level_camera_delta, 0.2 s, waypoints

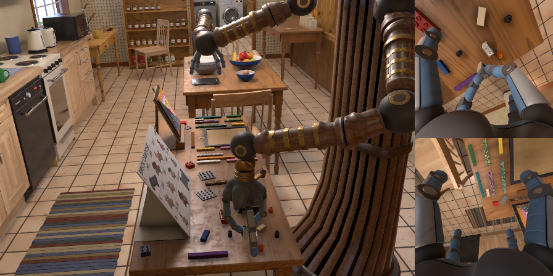R -18 523 2236, 0 100 0, -83 0 -56, 195, tips 0 -110 179, 109 0 179, 0 109 179, -109 0 179. L 85 754 1040, -1 100 0, 99 1 14, 10, tips 0 16 178, 119 0 175, 0 -14 178, -122 0 175. Base. Camera 1598, -2 39 92, 100 4 0

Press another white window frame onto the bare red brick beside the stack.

R500500500t500500500i500500500m500500500r500500500 L500490500500500500490t500488493i496500502m500517489r502500501 B500500500
